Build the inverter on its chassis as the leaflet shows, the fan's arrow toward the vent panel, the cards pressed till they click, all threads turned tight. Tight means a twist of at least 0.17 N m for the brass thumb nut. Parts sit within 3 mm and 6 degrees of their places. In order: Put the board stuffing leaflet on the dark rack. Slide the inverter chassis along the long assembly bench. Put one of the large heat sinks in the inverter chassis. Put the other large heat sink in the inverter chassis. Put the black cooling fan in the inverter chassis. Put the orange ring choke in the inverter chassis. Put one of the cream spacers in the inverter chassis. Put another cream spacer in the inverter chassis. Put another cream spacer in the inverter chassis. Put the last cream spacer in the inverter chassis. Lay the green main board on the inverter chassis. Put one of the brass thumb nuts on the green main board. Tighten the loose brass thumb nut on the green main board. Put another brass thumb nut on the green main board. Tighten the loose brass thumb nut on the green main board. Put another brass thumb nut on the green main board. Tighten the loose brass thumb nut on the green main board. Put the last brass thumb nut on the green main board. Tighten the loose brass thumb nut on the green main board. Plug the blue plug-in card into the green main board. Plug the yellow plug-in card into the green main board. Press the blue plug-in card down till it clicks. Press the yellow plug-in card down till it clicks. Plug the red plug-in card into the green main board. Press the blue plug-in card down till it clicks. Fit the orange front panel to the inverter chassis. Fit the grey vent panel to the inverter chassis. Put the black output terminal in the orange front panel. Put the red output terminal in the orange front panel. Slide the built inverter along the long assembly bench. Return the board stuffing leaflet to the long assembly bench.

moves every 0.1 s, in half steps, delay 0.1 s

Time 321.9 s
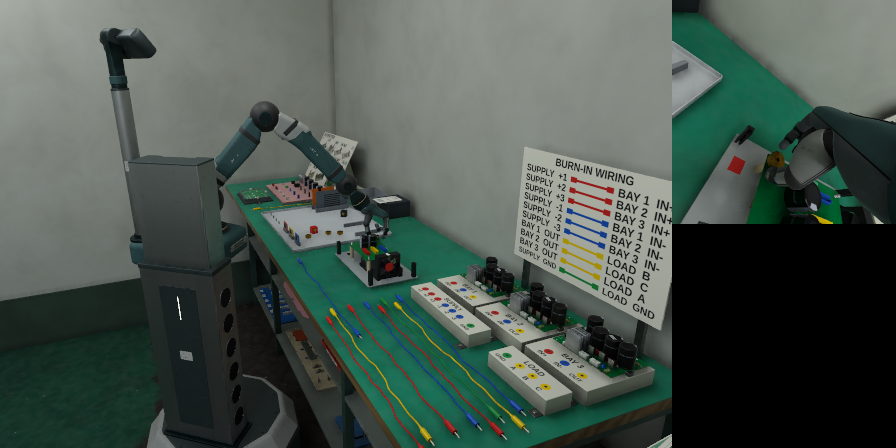C519 R530661679500600500599500516021t515521625i515570625m506544574e439549660

Rt499503500
hold
R498500500
R492498499
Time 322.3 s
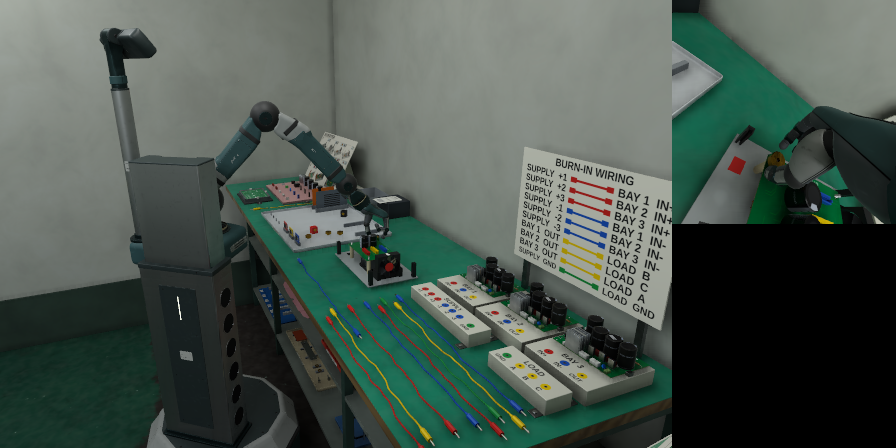C519 R530661679500600500599500516019t515523625i515570625m506544574e439549660

R490498499496494500500
R494498500490484497500
R498500502486478497500
R500500504484476495500
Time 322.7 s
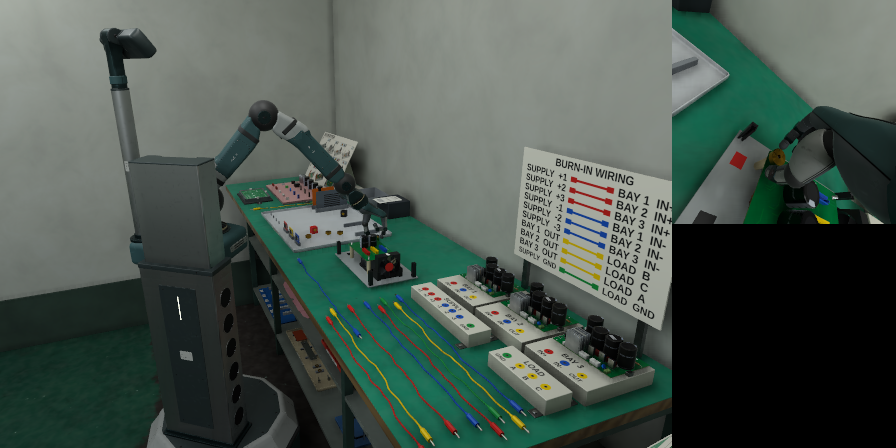C519 R529661679501600495597500523018t515524625i515570625m506544574e438548660

R500500504484476495500
R498500502484476495500
R498500502484476493500
R498500504484478493500
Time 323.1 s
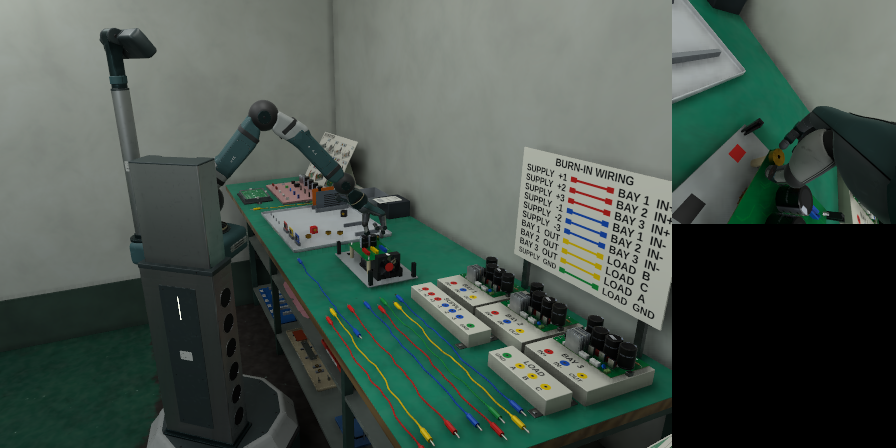C519 R529661679506599484592500540018t515524625i515570625m506544574e437548661

R498502504488482495500
R498504502494492498500
R498504500
R500502500
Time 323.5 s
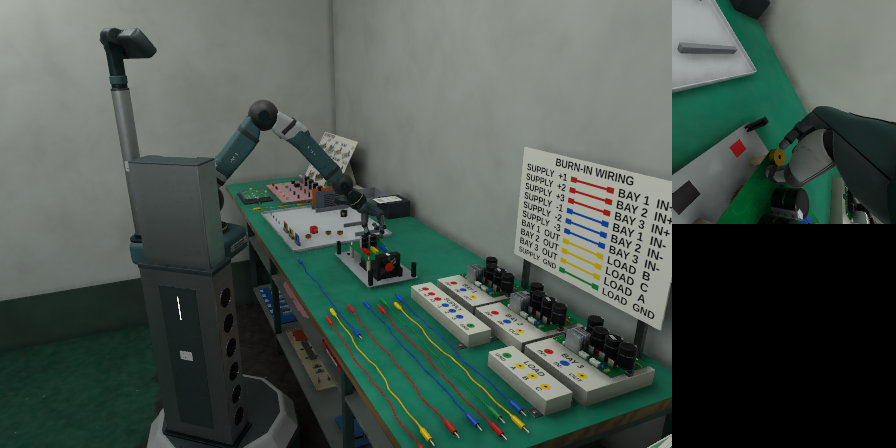C519 R528662679512597478587500549018t515524625i515570625m506544574e437548661

hold
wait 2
Rt500505500i500496500
hold
Rt500505500i500496500
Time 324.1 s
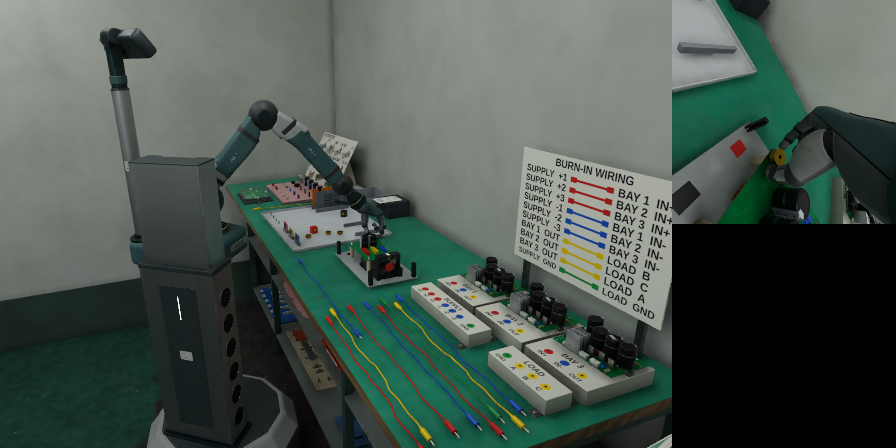C519 R529662679512597478587500549015t515526625i515568625m506544574e437548661

Rt500505500i500496500
Rt500500499i500496500
Ri500495500
Rt500506499i500496499
Rt501515496i502489496m500500497
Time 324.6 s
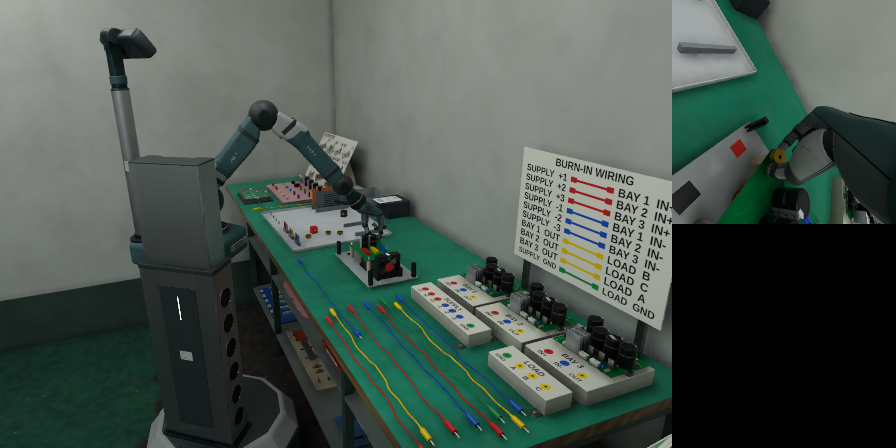C519 R529662680512597478587500549012t515527624i515564626m506544574e437548661

Rt502519495i503486495
Rm500500497
Ri502486495m500500497
Rt503518495i502485495m500500497
Ri502484495m500500497
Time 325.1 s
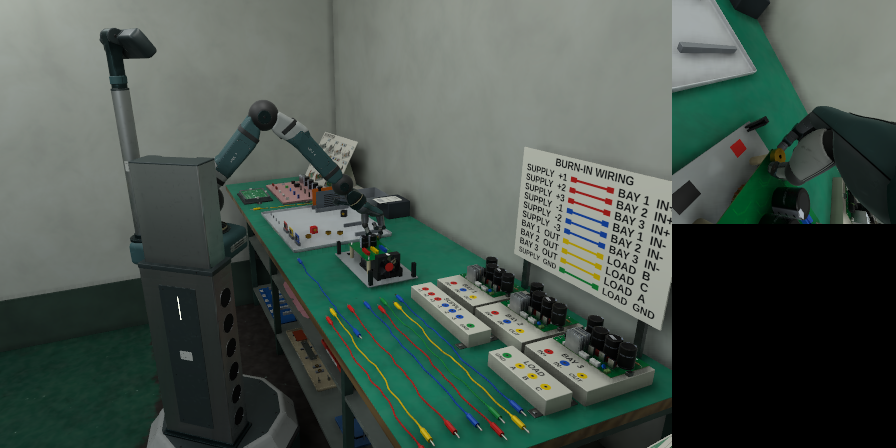C519 R529662679512597478587500549009t515530624i516563625m506544571e437548661

Rt503519494m500500497
Rt503521493i502482494m500500497
R500500500504506502500t503523493i502480493m500500497
R502500498510516505500m500500497
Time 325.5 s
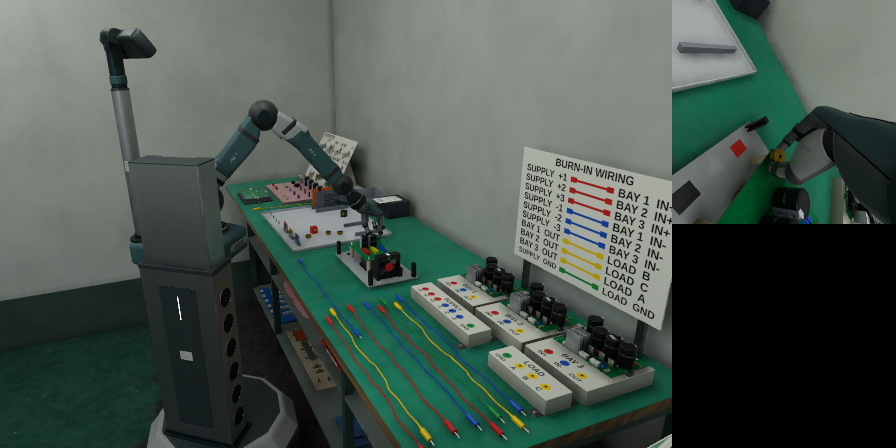C519 R529662679512597478587500549009t515530624i516563625m507544567e437548661

R502498496516524507500t504522493m500500497
R502498494518526507500t505523492m500501498
R502500494518528507500
R502500494518528505500
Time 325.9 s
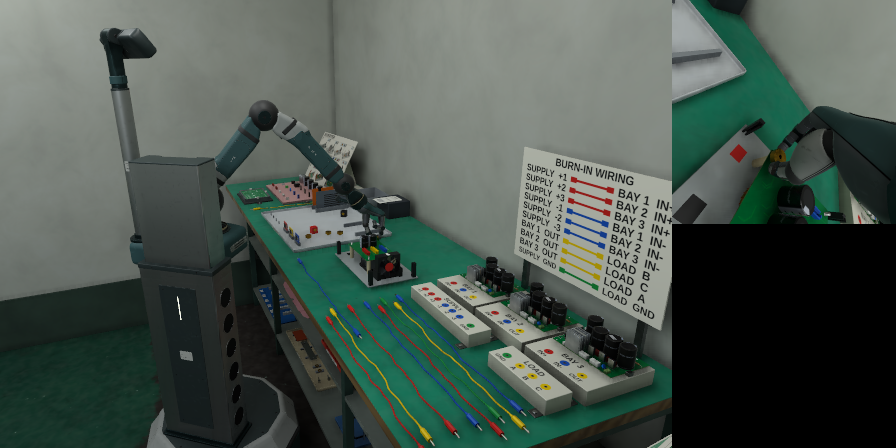C519 R529662679505599487593500536009t514530624i515563625m507544563e438548661

R502500494518528505500
R502500494520528503500
R500500494520528503500
R501500492520528503500
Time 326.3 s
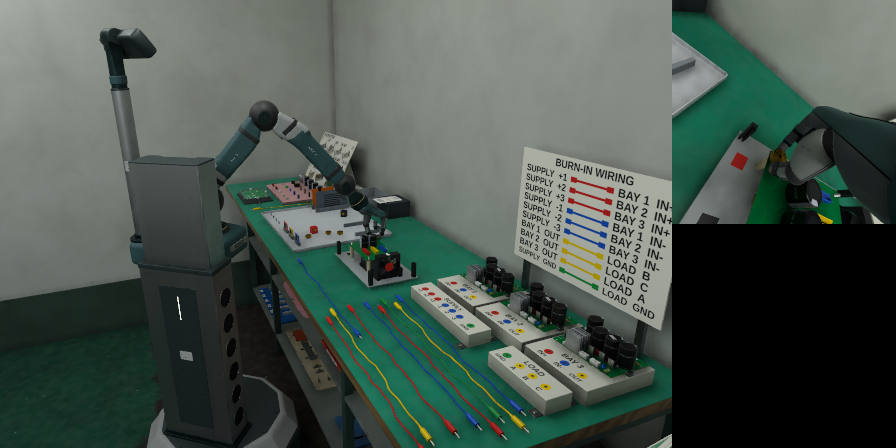C519 R529662679500600500599500516009t513530624i515563625m507545563e438548660

R501500492520528501500
R499500492520528499500
R499502492520526499500
R499502492518526499500t507522492
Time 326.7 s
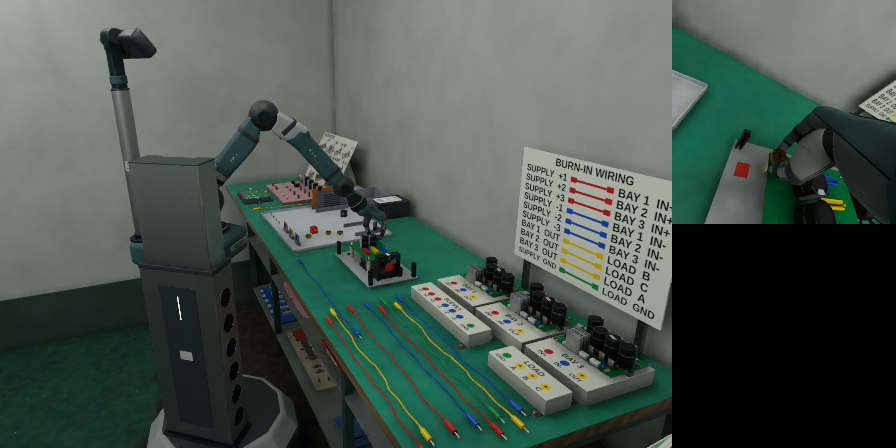C519 R529662679501599515600500496009t513530624i515563625m507545563e438548659

R499502492514520499500
R498502494508510499500
hold
hold
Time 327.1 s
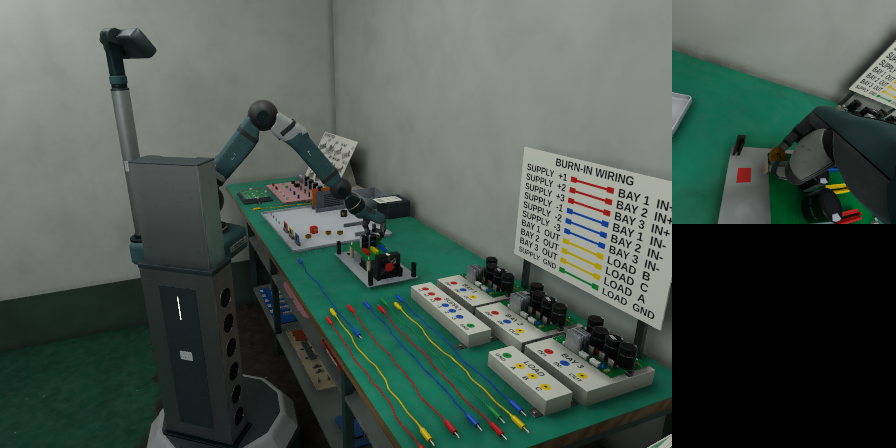C519 R528662678504597524598500483008t515531624i515563625m507545563e437548659

R502500500t504516495i503485495
Rt501506499i501495499
Rt500499500i500501500
Rt500497500i499503500
Rt500496500i499505500
Rt501494500i500507500m500498503
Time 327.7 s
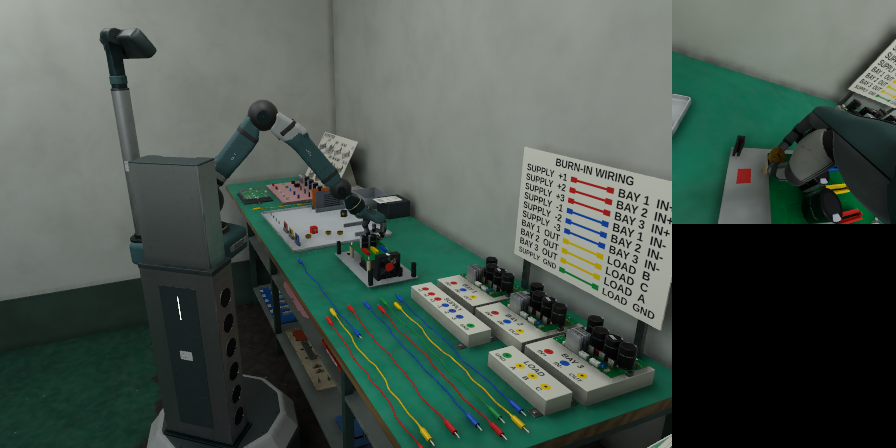C519 R529662678504597524598500482013t514528624i515566625m507545563e437548659

Rt501494500i500504500m500499503
Rt501495500m500499509
Rt501497500m500499507
Rt500499500m500500506
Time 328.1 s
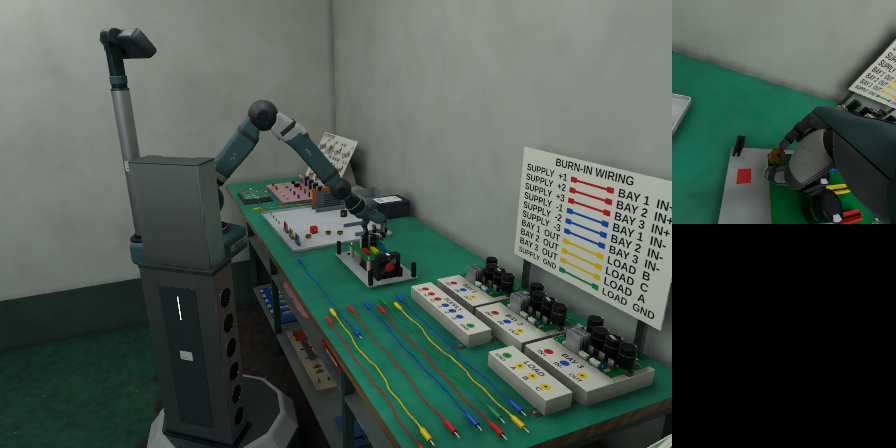C519 R529662678504597524598500482020t515522624i515571626m507543569e437548659

Rt500501500
Rt500502500m500500502
Rm499500502
R500500500498498500500
R502496502486482501500
R502494506474466502500t499501500
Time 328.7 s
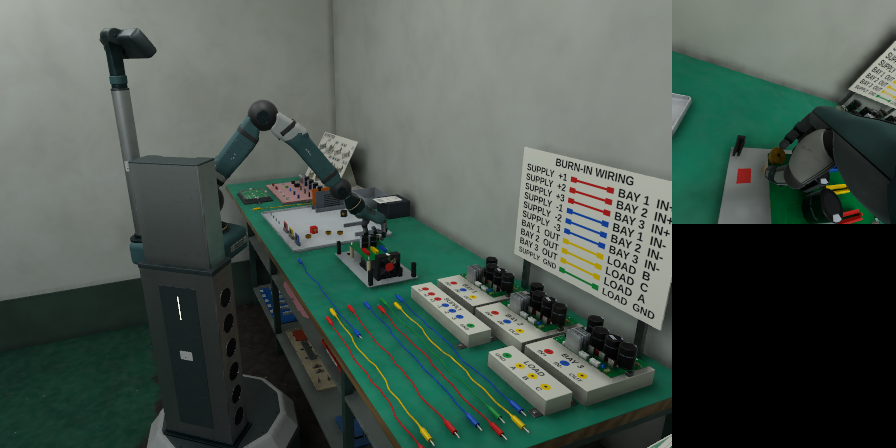C519 R529662678504597524599500483019t516523624i515571626m506543574e437548659

R501494508468456502500
R501496508466452500500
R499498508466450496500t500499500
R497500510466450492500t500499500
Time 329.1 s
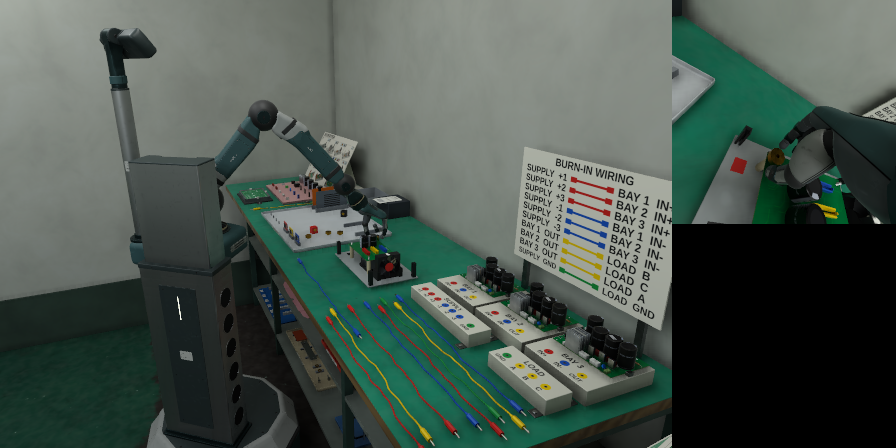C519 R529661679499600503599500512018t515524624i515571626m506543574e438548660

R497500510469452488500
R495502508471458488500
R498504504482474493500
R498506502
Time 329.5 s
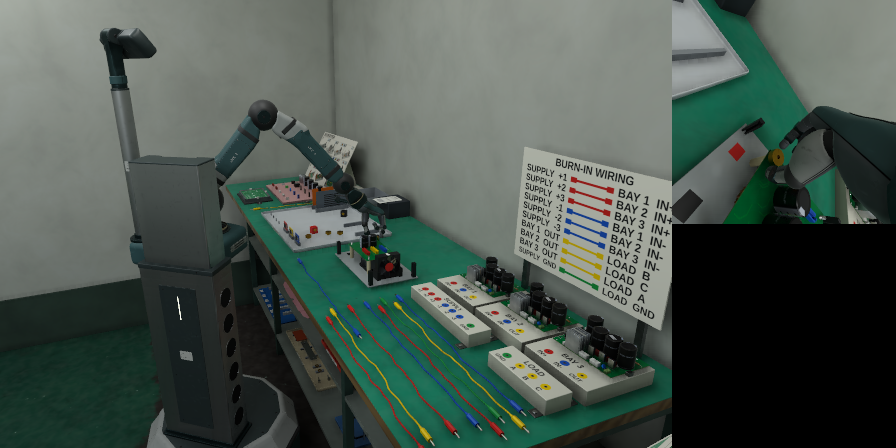C519 R529661679509598481589500545019t515523624i515571626m506543574e437548661

hold
R500502500500500500500
hold
hold
hold
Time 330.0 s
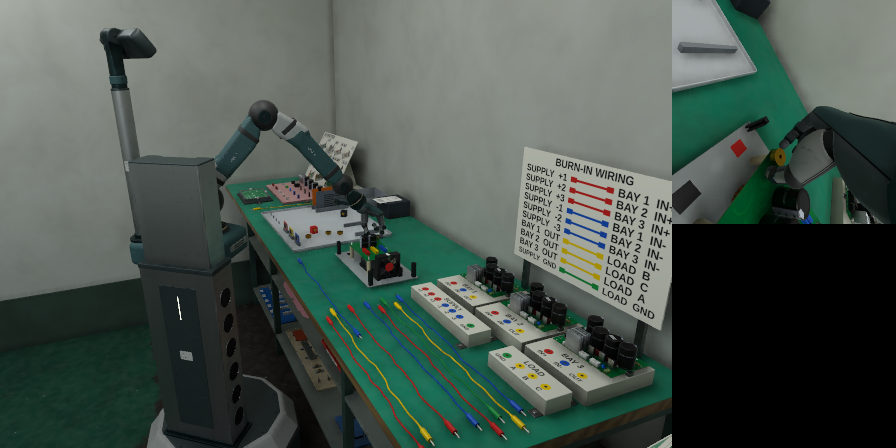C519 R529662679511597478587501549019t515523624i515571626m506543574e437548661

Rt500505500i500494500
hold
Rt500505500i500494500
Rt500504500i500494500
Rt500504500i500494500
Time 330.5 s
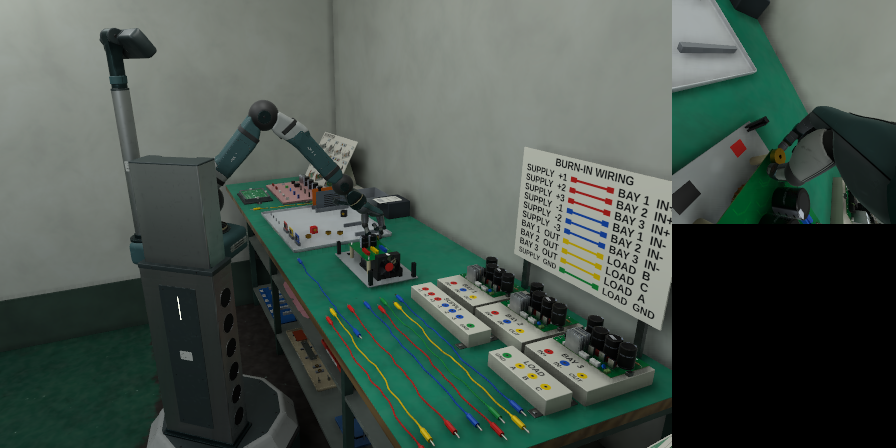C519 R529662679511597478587501549011t515528624i515565626m506543574e437548661

Rt501500500i500498500
Rt501508498i502491497m500500499
Rt502516495i503483494m500500497
Rt502522492i504478491
Rm500500497
Rt501522493i503478491m500500497
Rt501521493m500500497
Rm500500497
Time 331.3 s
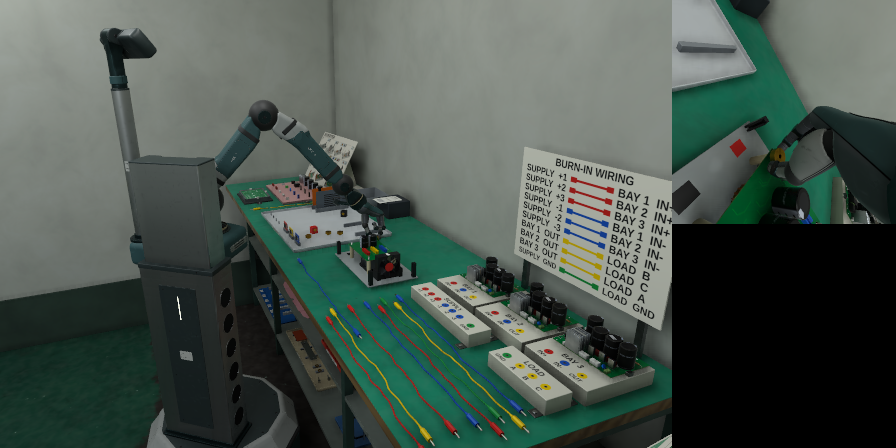C519 R529662679511597478587501549008t515530624i515562625m506543570e437548661

hold
Rm500500497
R500498500504504500500
R500498498510514505500m500500497
R502498498516524507500
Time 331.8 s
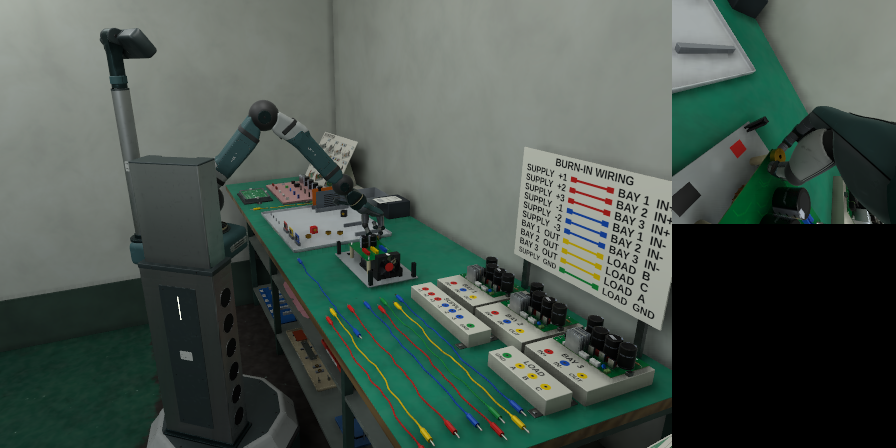C519 R529662679510597480589500546008t515530624i515562625m506544566e437548661

R502498496518528507500m500501498
R502498494518528507500
R502498494518528505500
R500498494518528505500
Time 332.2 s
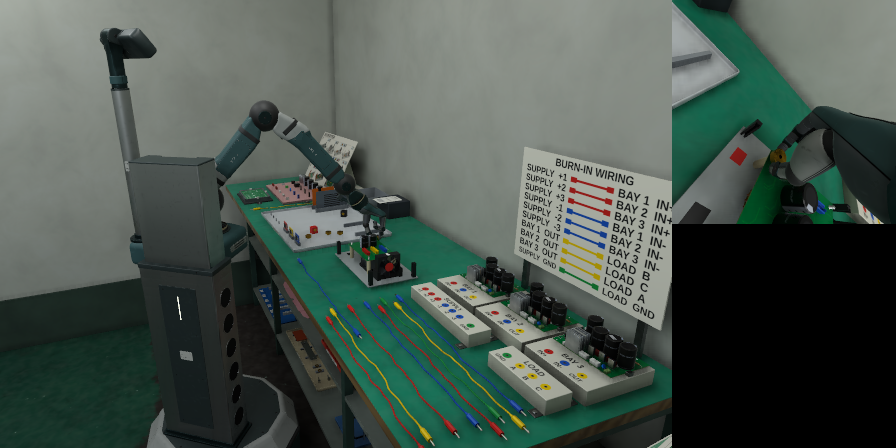C519 R529662679502600492596500529008t512530624i515562625m506544564e438548661

R501498492520528503500t506522493i504479492m500501499
R501498492520528503500
R499498492520528503500
R499500492520528501500t508522493
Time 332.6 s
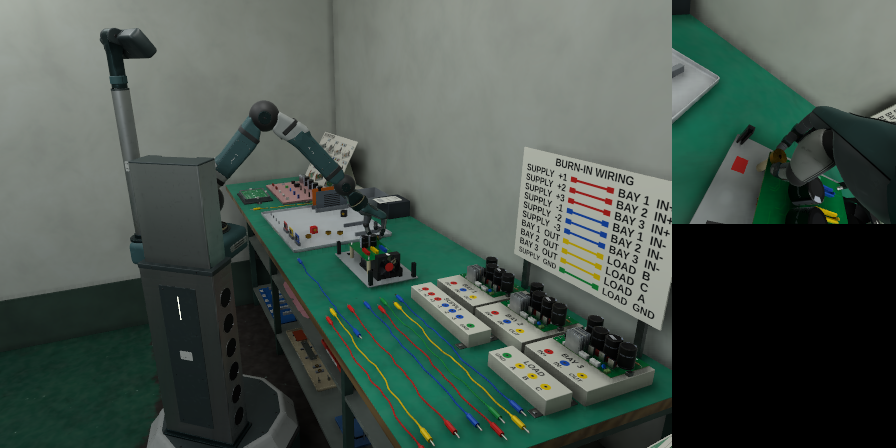C519 R529662679499600506600500509008t511530624i517562625m506545563e438548660

R499500492520528499500
R499500492520526499500t511521493
R497500492518526499500
R497500492514520499500
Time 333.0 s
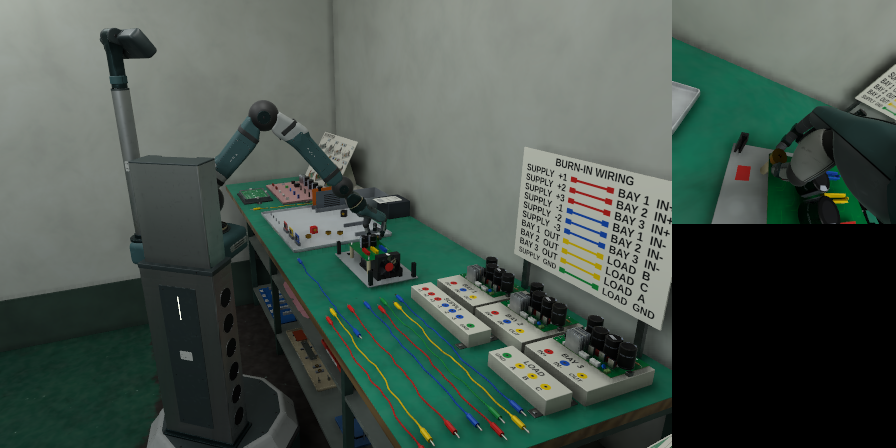C519 R529662679502598521599500487008t510531623i518562625m506546563e437548659

R498500494508510499500
R498500494t512521493
hold
Rt513521493
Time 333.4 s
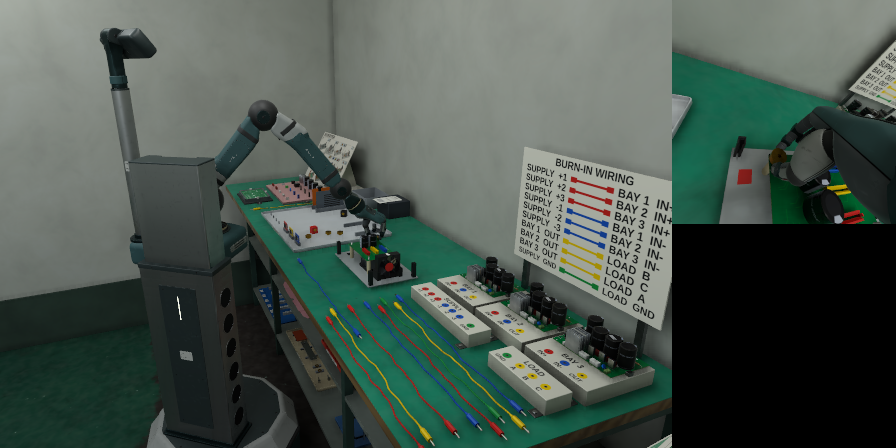C519 R529662679504597524598500483008t510531623i518562625m506546563e437548659

Rt507511497i500489496
Rt499500500i500499500
Rt499498500i500502500
Rt500496500i501504500
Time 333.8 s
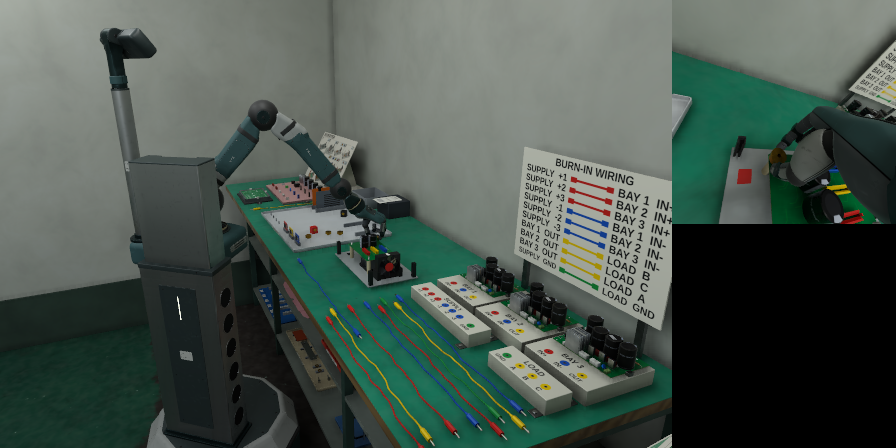C519 R529662679504597524598500483009t510530624i518564626m506546563e437548659

Rt502493500i500506500m500499503
Rt504493500i498506499m500499506
Rt505493501
Rt504498501i498501500m500500506
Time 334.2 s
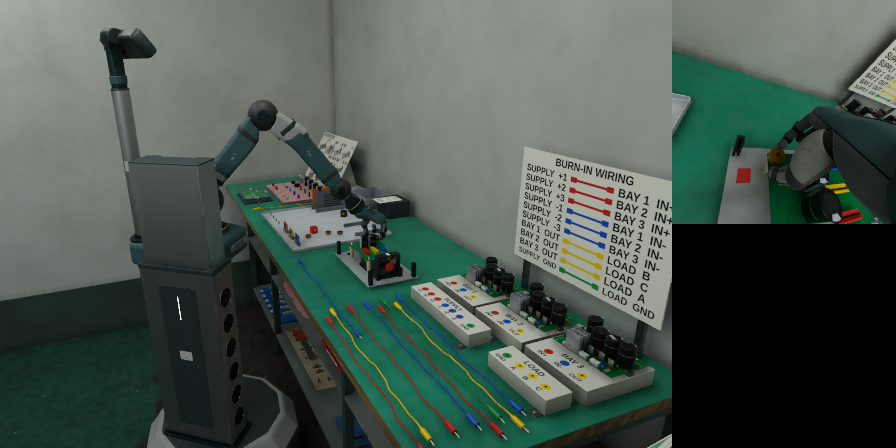C519 R529662678504597524598500482019t513523624i517570625m506544567e437548659

Rt502500500m500500505
Rt500502500m500499505
hold
hold
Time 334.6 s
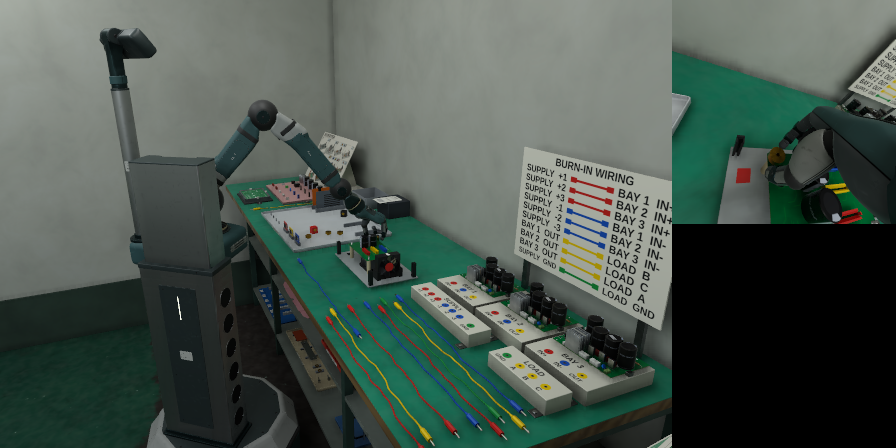C519 R529662678504597524598500482019t515523624i516571626m506544573e437548659

R500494500t500498500i499502500
R500484502
R495470510500498500500
R489462521498492500500
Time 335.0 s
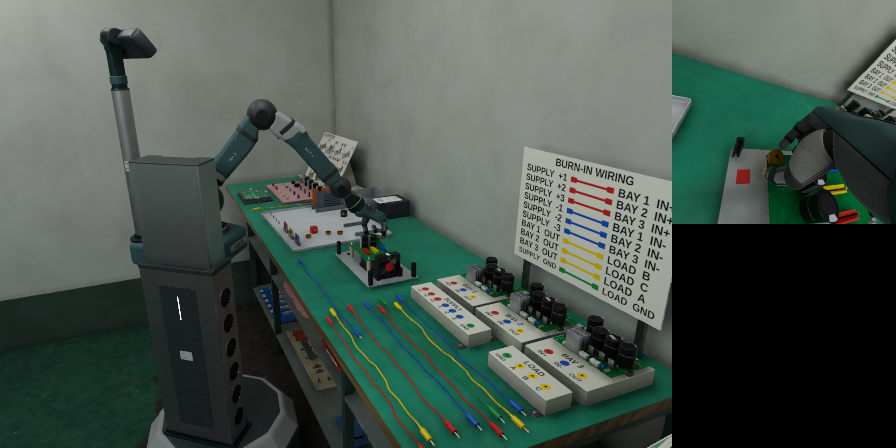C519 R528659679504597524599500483021t515521624i515572626m506543574e435546659

R471472550494480500500
R455486579490470499500
R446496597488464501500
R445498601488462499500
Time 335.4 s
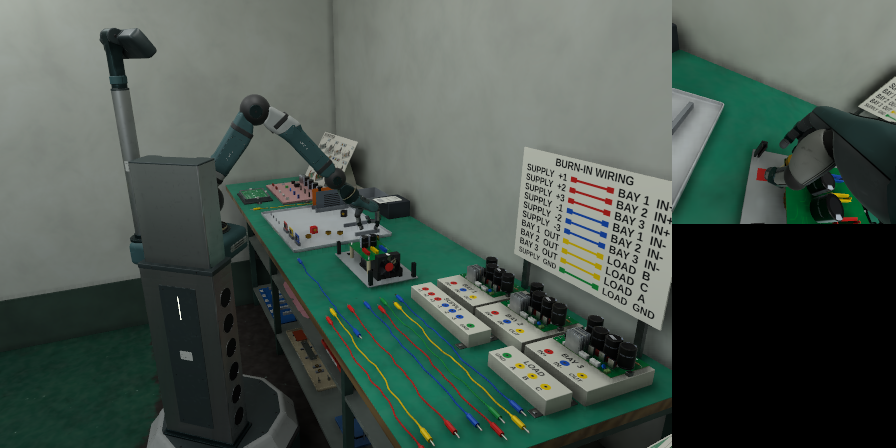C519 R521655690501598519600499498022t515521624i515572626m506543574e431543661

R443500602488460499500
R443500602488460497500
R443508602488462497500
R443518600490462497500
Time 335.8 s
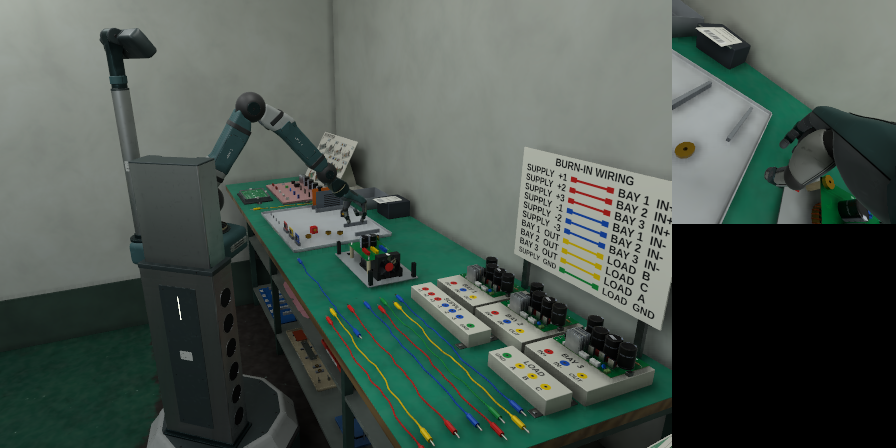C519 R509655713498600509595499530022t515521624i515572626m506543574e426542669

R446534593490464497500
R450546583492468497500
R459550569494474498500
R468546556496480498500
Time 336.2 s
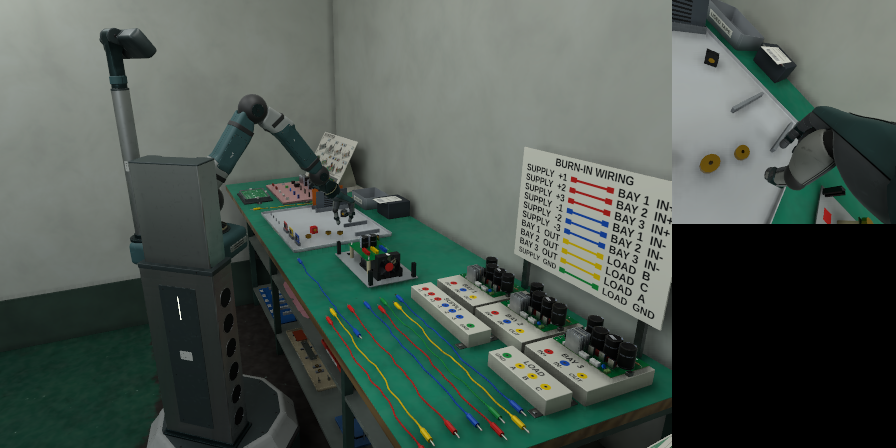C519 R499664729499600502586500552022t515521624i515572626m506543574e427546678

R477534539496486500500
R484522525498492500500
R491510513
R496504506500498500500
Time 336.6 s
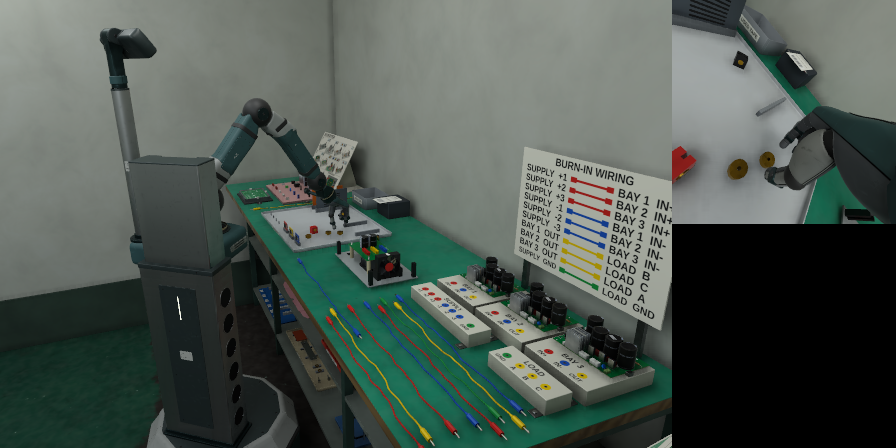C519 R496669734499600500582501558022t515521624i515572626m506543574e429548682

hold
hold
hold
R502516500502500498500
R504532502
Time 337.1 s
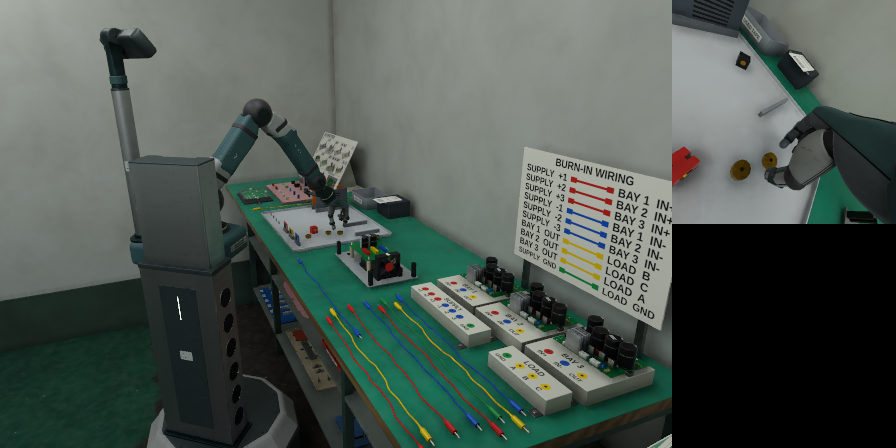C519 R495669735499600500581501558022t515521624i515572626m506543574e429549682

R502536502
R502526502
R500514500
hold
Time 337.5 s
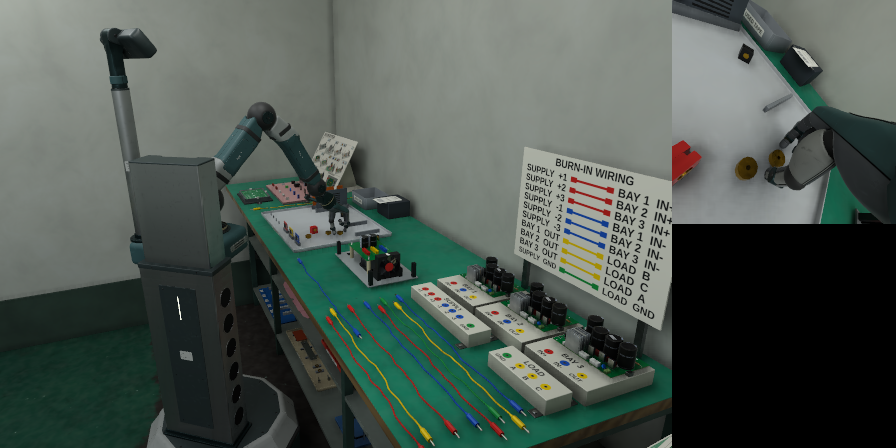C519 R496676735500600500581500558022t515521624i515572626m506543574e432552685

hold
hold
Rt500505500i500494500
hold
Rt500505500i500493500
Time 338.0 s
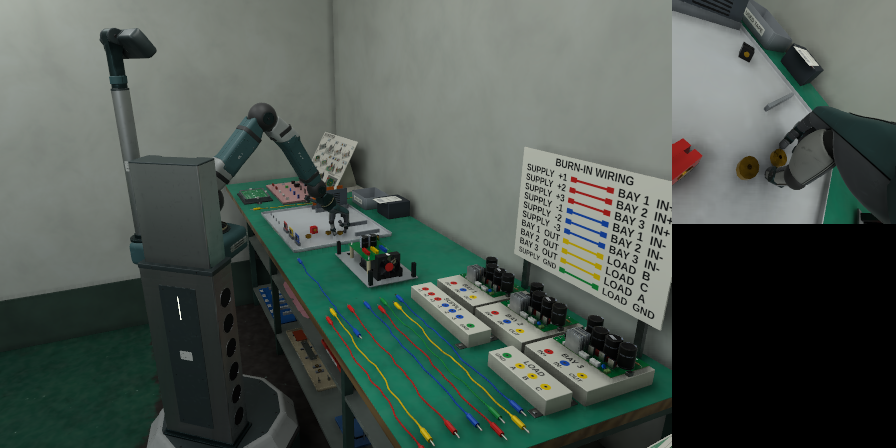C519 R496676735500600500581500558017t515524624i515569626m506543574e433552685

Rt500504500i500493499
Rt500504500i500493500
Rt500504500i501494500
Rt500502499i500497499
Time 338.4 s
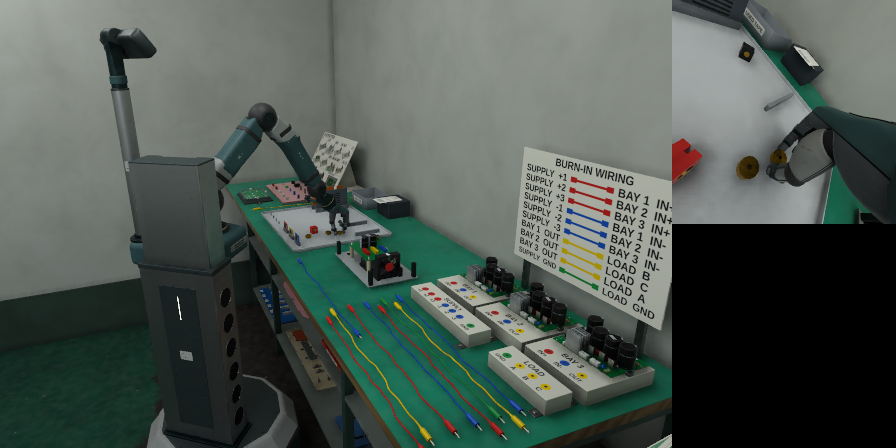C519 R496676735500600500581500558011t515527625i515563626m506543574e433552685

Rt501506498i501494497m500500498
Rt501507498m500500497
Rt501509498i501493498
Rm500500497
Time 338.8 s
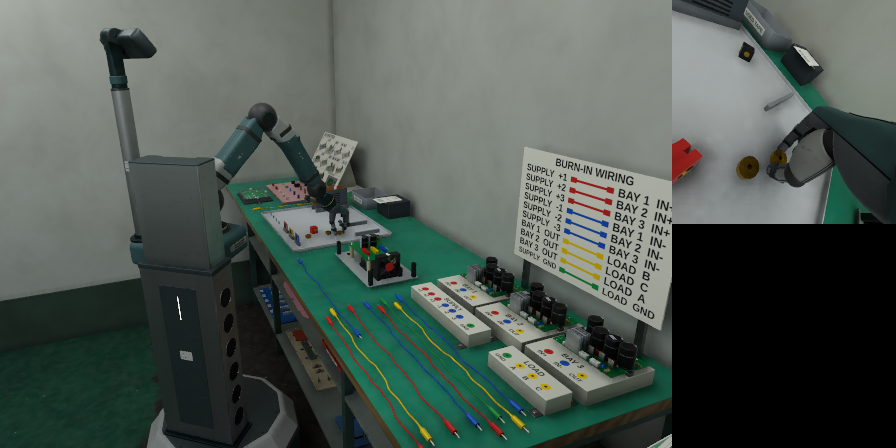C519 R496676735500600500581500558010t515527624i515562625m506544572e433552685

Rm500500497
Ri501492498m500500497
R500496500m500500497
R500488500m500500497
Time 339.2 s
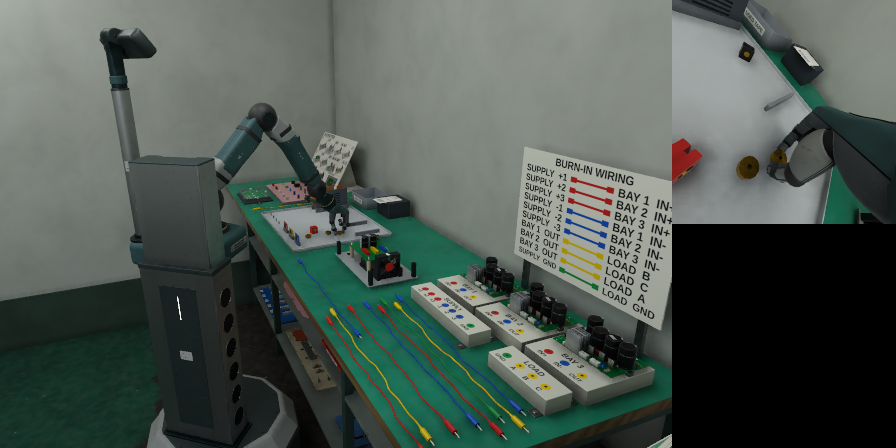C519 R496676735500600500581500558010t515528624i515562625m506544568e432552685

R503476492500502500500m500500497
R509460481500504500500
R518444463500508500500m500500497
R530430444500514500500
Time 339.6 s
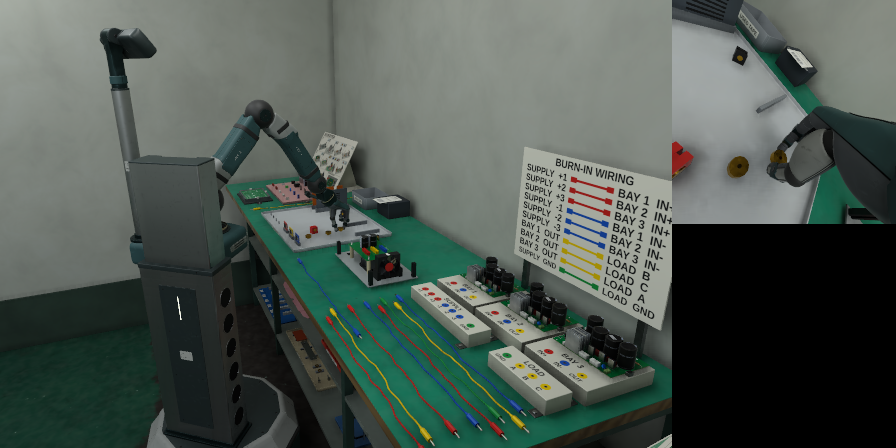C519 R497670733500600500582500557010t515528624i515562625m506544565e430550683

R535420430500516500500
R537418424500518500500m500501499
R541426419500518500500
R546440409498520500500
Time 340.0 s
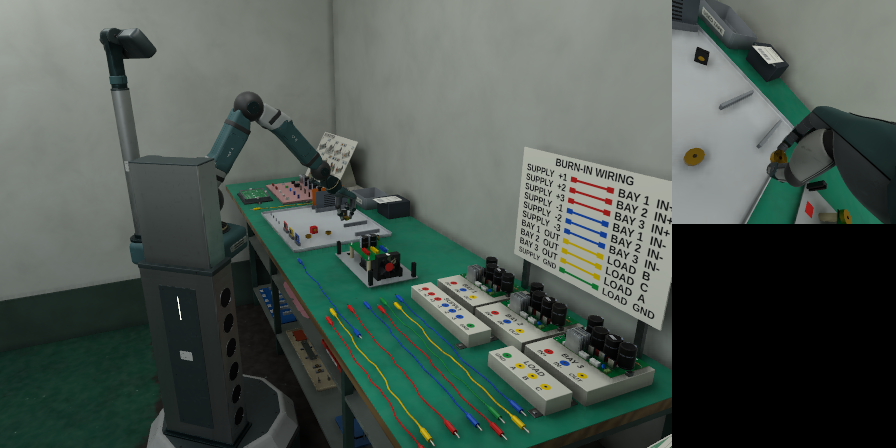C519 R504654719501600501589499546010t515528624i515562625m506544563e424542672

R551460401498522500500
R555480395500524500500
R555494391500524500500
R555498389500524500500
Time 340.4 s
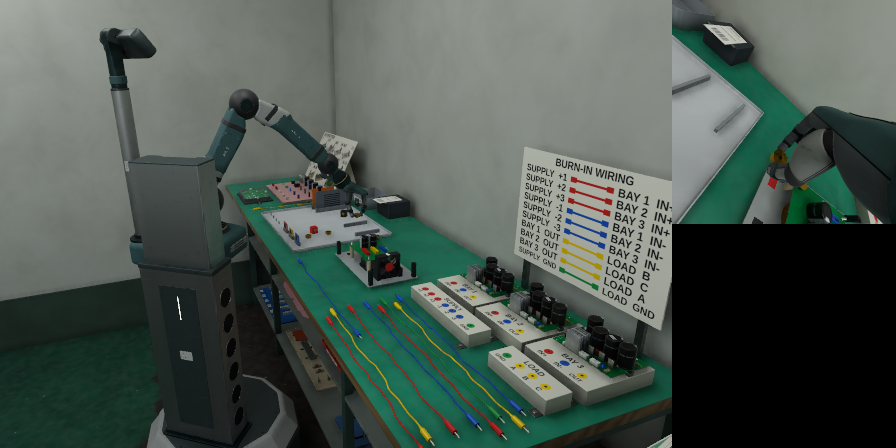C519 R515646698500600501595499531011t515528624i515562625m506545563e422539664

R555500389500524500500
R555500389500524500500
R555502389498522500500
R555502389498522500500
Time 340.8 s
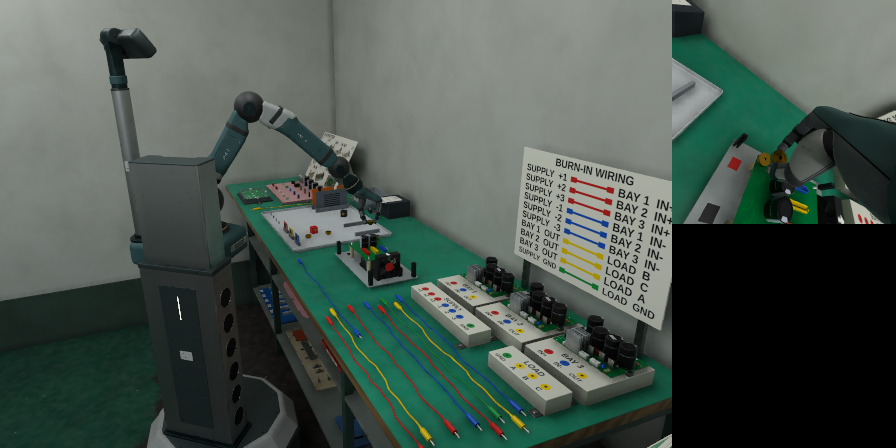C519 R527646674500600501599500512011t515528624i515562625m506545563e428542657

R553510391498520500500
R551522395500520500500
R544534409500518498500
R537540424500514498500
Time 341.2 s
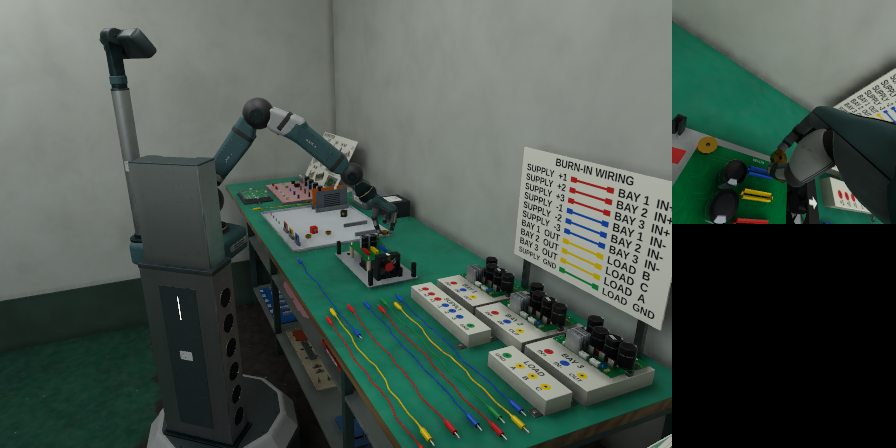C519 R537649655500600501600500499011t515528624i515562625m506545563e435545652

R526538444498508500500
R517528461498506500500
R509516479
R503506492
